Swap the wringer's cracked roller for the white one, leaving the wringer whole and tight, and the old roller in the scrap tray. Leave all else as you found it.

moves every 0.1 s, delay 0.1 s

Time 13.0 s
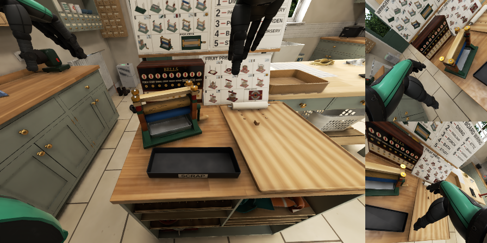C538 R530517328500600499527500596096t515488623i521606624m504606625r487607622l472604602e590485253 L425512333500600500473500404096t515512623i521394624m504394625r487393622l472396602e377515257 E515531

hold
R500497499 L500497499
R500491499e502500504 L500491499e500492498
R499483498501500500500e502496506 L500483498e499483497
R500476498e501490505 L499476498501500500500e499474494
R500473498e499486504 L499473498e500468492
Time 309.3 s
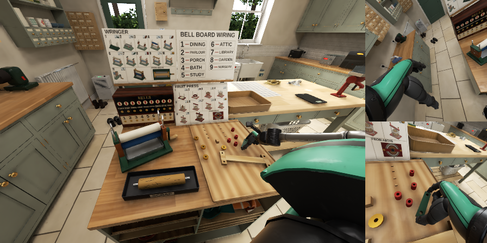C535 R595629378472594519556500583050t515503625i515592626m506544564r490541557l479541552e616532284 L377514277500600500549500413096t515512623i521394624m504394625r487393622l472396602e396496176 E471535

R468478505500491500500r500501499
R459480506500488500500
R455479507500487500500
R453478507500486500500
R452478507500487501500
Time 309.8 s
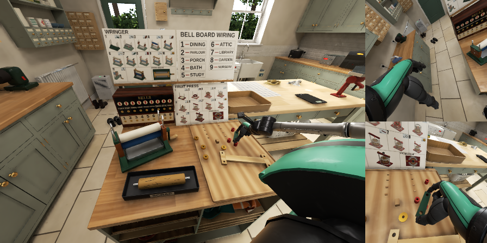C535 R578617381470594514541500591051t515503625i515592626m506545563r490542556l478541551e616530285 L377514277500600500549500413096t515512623i521394624m504394625r487393622l472396602e396496176 E471535

R452477507500487501500
R452477507500487500500
R452477507500486500500
R452477507500486500500
R453477507500487501500
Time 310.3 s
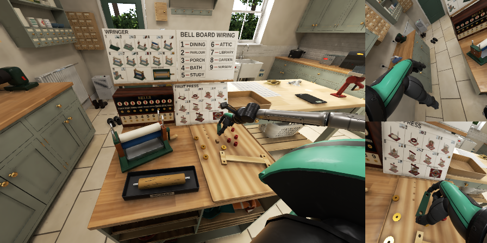C535 R552606384467594506518500598051t515503625i515592626m506545563r490542556l478541551e613533292 L377514277500600500549500413096t515512623i521394624m504394625r487393622l472396602e396496176 E471535

R452477508500487501500
R452477508500487500500
R452478507500487500500
R453477507501487500500
R452477507501487500500e476505526
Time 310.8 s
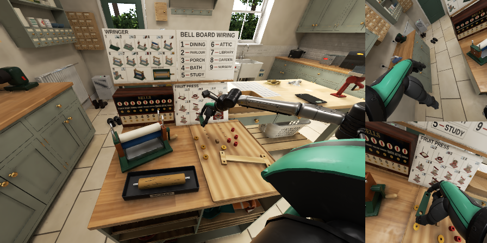C535 R524593388466594496491501600051t515503625i515592626m506545563r490542556l478541551e602540307 L377514277500600500549500413096t515512623i521394624m504394625r487393622l472396602e396496176 E471535

R452477507500487501500e473504526
R452477507500487501500e470503526
R453479507500488500500e468501525
R453477507501488500500e465501524
R456480505501488500500e467501520
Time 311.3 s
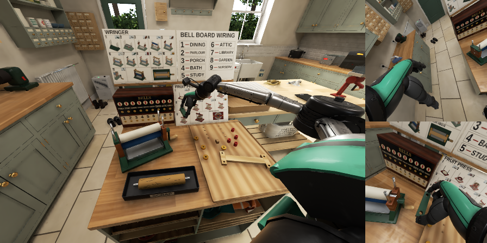C535 R502583391468594489470501596051t515503625i515592626m506545563r490542556l478541551e590541318 L377515277500600500549500413096t515512623i521394624m504394625r487393622l472396602e396496176 E471535

R460484502500489500500
R466489496500490500500
R471493491501492501500
R479499490501495501500
R486503492500497500500
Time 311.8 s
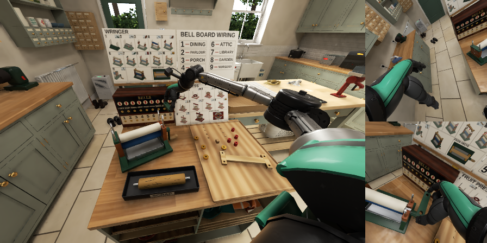C535 R482576391470594483452501588051t515503625i515592626m506545563r490542556l478541551e575541326 L377514277500600500549500413096t515512623i521394624m504394625r487393622l472396602e397496176 E471535

R493503495500498500500
hold
hold
hold
hold
R493499495497499498500
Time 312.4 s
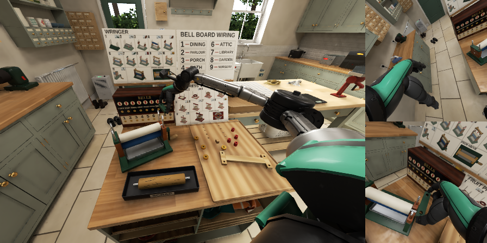C535 R478577389471594483450500586051t515503625i515592626m506545563r490542556l478541551e573542327 L377514277500600500549500413096t515512623i521394624m504394625r487393622l472396602e397496176 E471535

R486500491494499497500
R487503492495499497500
R493506496
hold
hold
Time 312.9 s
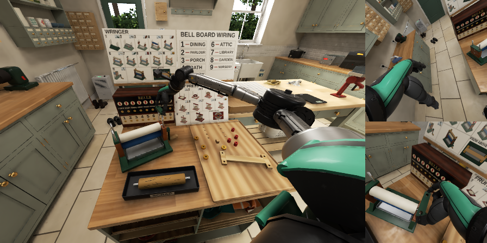C535 R473578386474594477448507585051t515503625i515592626m506545563r490542556l478541551e569542328 L377515277500600500549500413096t515512623i521394624m504394625r487393622l472396602e397496176 E471535

R501499500
hold
hold
R500500500
R500501500
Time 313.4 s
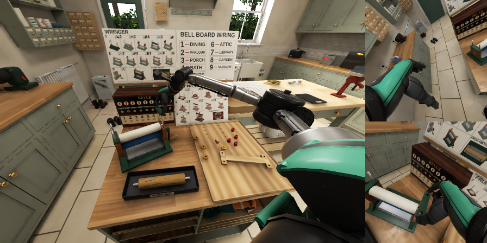C535 R473579386474594477449507585051t515503625i515592626m506545563r490542556l478541551e568542328 L377514277500600500549500413096t515512623i521394624m504394625r487393622l472396602e397496176 E471535

R500503500
R500504500
R501505500
R500505500
R500505500
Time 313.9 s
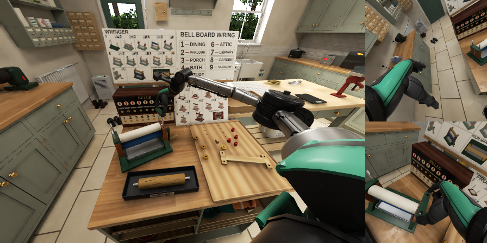C535 R473581386474594477449507585051t515503625i515592626m506545563r490542556l478541551e568543328 L377514277500600500549500413096t515512623i521394624m504394625r487393622l472396602e397496176 E471535

R500505500
R500505500
R500505500
R500505500
R500505500
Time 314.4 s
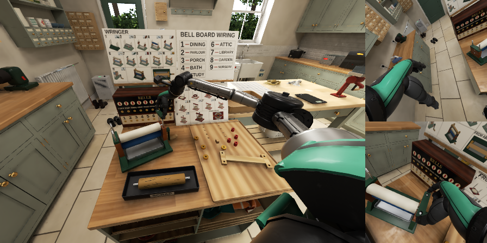C535 R473584386474594477449507585051t515502625i515591626m506545563r490542556l478541551e568544328 L377514277500600500549500413096t515512623i521394624m504394625r487393622l472396602e396496176 E471535

R500505500
R500505500
R500504500
hold
hold
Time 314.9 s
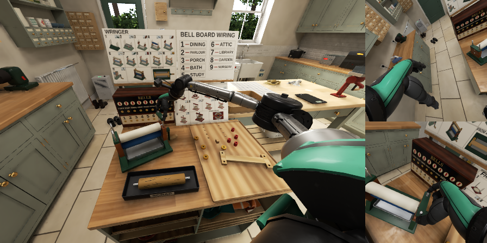C535 R473587386474594477449507585051t515502625i515591626m506545563r490542556l478541551e568545328 L377514277500600500549500413096t515512623i521394624m504394625r487393622l472396602e397496176 E471535

hold
R501509499502500502500
R501519498505500503500
R501524498505500503500
R501521499
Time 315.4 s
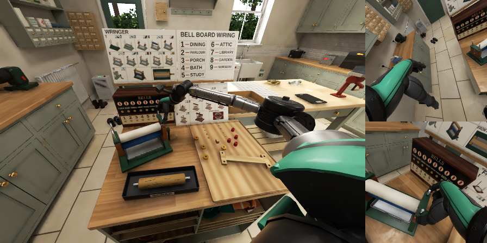C535 R473593386471594481448501586051t515502625i515591626m506545563r490542556l478541551e571547327 L377514277500600500549500413096t515512623i521394624m504394625r487393622l472396602e397496176 E471535

R501516499
R500510500
R500505500
hold
hold
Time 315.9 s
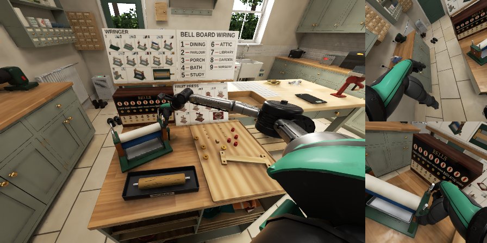C535 R473599385471594482448501586051t515502625i515591626m506545563r490542556l478541551e571549326 L377514277500600500549500413096t515512623i521394624m504394625r487393622l472396602e397496176 E471535

hold
Rt500511501i501489501
Rt501500500i500499500
Rt500499500i500501500
Rt500499500i500502500
Rt500498500i500502500
Rt500498500i500502500
Rt500492499i500508499m500499504r500500503l500500502
Rt500491499i500509499m500499507r500499504l500499503
Rm500498507r500497504l501498506
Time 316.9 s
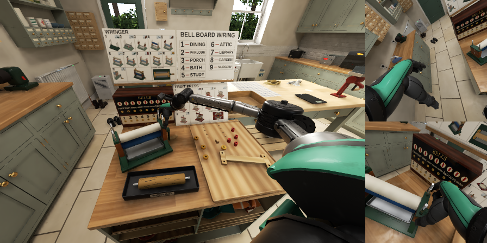C535 R473598386471594482448501586061t515495624i515599625m506544565r490542557l478541552e571549326 L377514277500600500549500413096t515512623i521394624m504394625r487393622l472396602e397496176 E471535

Rm500500506r500499505l500499503
Rm500500504
Rm500501503r500500504l500500502
Rr500500502
Rm500500501r500500502
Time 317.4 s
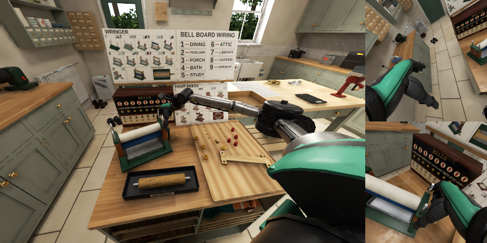C535 R473598386471594482448501586069t515490624i515604624m506543573r490540564l478540556e571549326 L377514277500600500549500413096t515512623i521394624m504394625r487393622l472396602e397496176 E471535

R500492500m500500501r500500502l500500502
R500479500
R500465500
R500458499
R501459500l501499501
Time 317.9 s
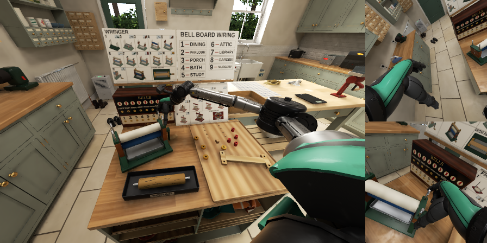C535 R473586385471594482448500586069t515490624i515604624m506544574r490540566l478540559e572545327 L377514277500600500549500413096t515512623i521394624m504394625r487393622l472396602e397496176 E471535

R501467500
R506478503500502500500
R512488507500505500500
R522496512500507500500
R533501517500510499500
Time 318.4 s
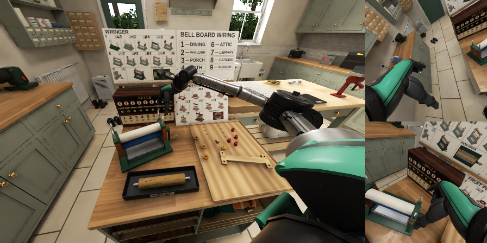C535 R478576388470594484454500589069t515490624i515604624m506544574r490540566l479539560e574542326 L377514277500600500549500413096t515512623i521394624m504394625r487393622l472396602e397496176 E471535

R540505518500512499500
R540510514500514500500e524495489
R541515511500515500500e524497488
R544518510500516500500
R547522510500516499500
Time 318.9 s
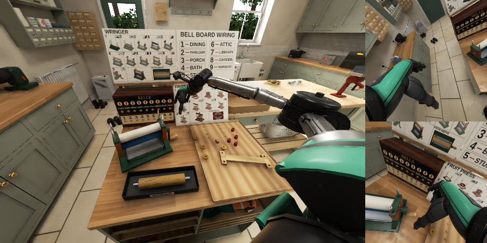C535 R500582396467594492478501598069t515490624i515604624m506544574r490540566l479539560e586541320 L377514277500600500549500413096t515512623i521394624m504394625r487393622l472396602e397496176 E471535

R548523510500516499500
R548523510499516499500
R548522510499517500500
R548522510500517500500
R548522510500516499500
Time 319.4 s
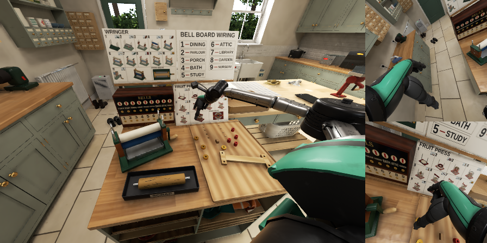C535 R526594402467594502508501600069t515490624i515604624m506544574r490540566l479539560e597541313 L377514277500600500549500413096t515512623i521394624m504394625r487393622l472396602e396496176 E471535

R548523510500516499500
R548523510500516499500
R548522510500517499500
R547522510500517499500
R547522510500517500500
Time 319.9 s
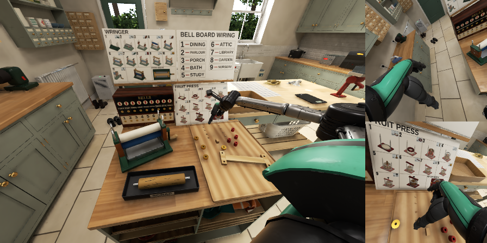C535 R551606407470595511537501593069t515490624i515604624m506544574r490540566l479539560e601542308 L377514277500600500549500413096t515512623i521394624m504394625r487393622l472396602e396496176 E471535

R547522510500516500500
R548523511500516499500
R548523511500516499500
R547522510500517499500
R547522510500517499500
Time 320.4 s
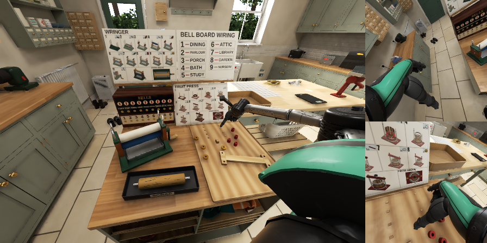C535 R576618413475595519563501578069t515490624i515604624m506544574r490540566l479539560e601544308 L377514277500600500549500413096t515512623i521394624m504394625r487393622l472396602e396496176 E471535

R543520509500515499500
R536518508500513499500
R525511505501509499500
R511505502e496499505
R503500500500501500500e499497501
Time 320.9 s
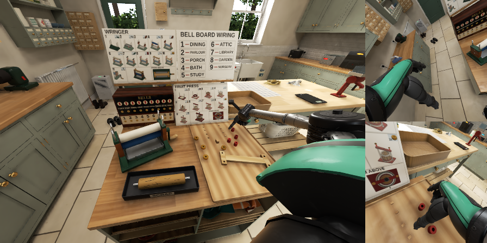C535 R593625416480595523577500564069t515490624i515604624m506544574r490540566l479539560e597547311 L377514277500600500549500413096t515512623i521394624m504394625r487393622l472396602e396496176 E471535

hold
hold
hold
hold
R500505500t499508501i500495501
R500510500t499513501i500489501
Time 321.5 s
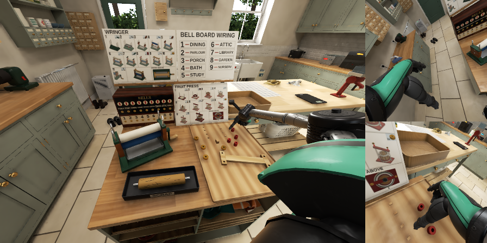C535 R593626417480595523577500564067t515491624i515602625m506544574r490540566l479539560e597547311 L377515277500600500549500413096t515512623i521394624m504394625r487393622l472396602e396496176 E471535

R499513500t500513500i500487500
R500513500t500510500i500489500
R500512499t500510500i500489500
R500512499t500513500i500487500
R500512500t500512500i500488500
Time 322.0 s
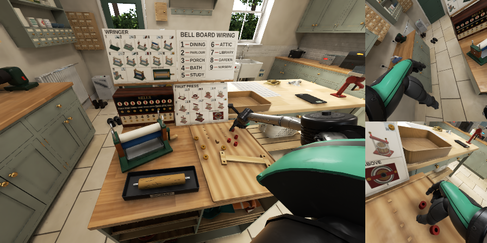C535 R593632416480595523577500564041t515508625i515585626m506544574r490540566l479539560e595550312 L377515277500600500549500413096t515512623i521394624m504394625r487393622l472396602e396496176 E471535

R500511500t500505500i500495500m500500499r500500499l500500499
R500507500t500498500i500499500m499500500l500501500
Rt500501500i500499500m500500501
Rt501505499i501493499m500500499
Rt501515497i502484497m501500497r500500497l500500498
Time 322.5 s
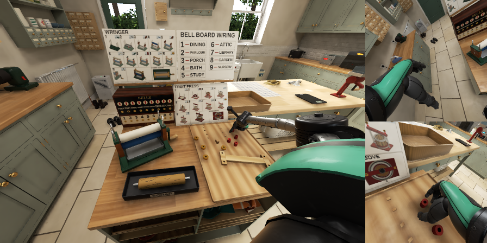C535 R593636417480595523577500564028t515517625i515575625m506544574r490540566l479540560e593552313 L377515277500600500549500413096t515512623i521394624m504394625r487393622l472396602e396496176 E471535

Rt500503500i500497500m501500500r500500501l500499500
Rt499502501i499499501m500500501r500500501
Rt499500501i498501501
Rt500503500
Rt500505500i500495500
